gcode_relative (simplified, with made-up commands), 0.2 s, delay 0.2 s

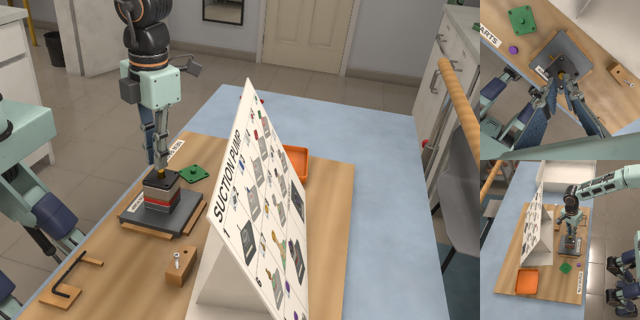R 471 -7 152, 1 1 -100, 87 -49 0, 14. Base. Camera 778 -587 569, -20 82 -54, 96 27 6

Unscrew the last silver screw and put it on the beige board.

G91 G1 X-4.7 Y5.9 Z0.0 A-0.1 B0.6 C-11.2 S13.7
